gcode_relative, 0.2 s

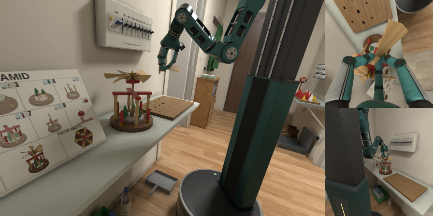R 444 -74 1052, 21 -1 -98, -3 100 -2, 6, tips 0 -20 152, 6 3 152, -6 4 151. Base. Camera 605 722 1112, -20 -92 -32, -98 18 9

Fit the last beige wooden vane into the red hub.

G91 G1 X12.2 Y18.4 Z-10.3 A0.1 B0.1 C1.6 S0.0
